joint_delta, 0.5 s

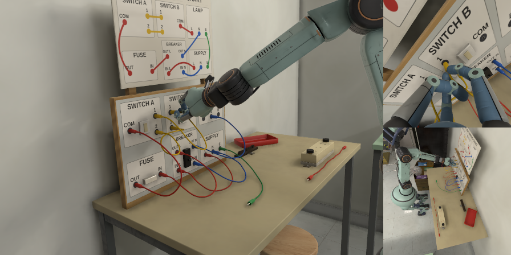R joints -22 -2 115 63 -31 109, 591 112 271, 94 -9 -33, -34 -24 -91, 15, tips 0 29 102, 9 3 142, -7 3 141. Torso joints 92. Base. Camera -84 804 425, 65 -73 -21, -75 -66 -6

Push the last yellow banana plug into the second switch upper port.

R508518481490506506485t500500500i485495492m513496493 B500500500
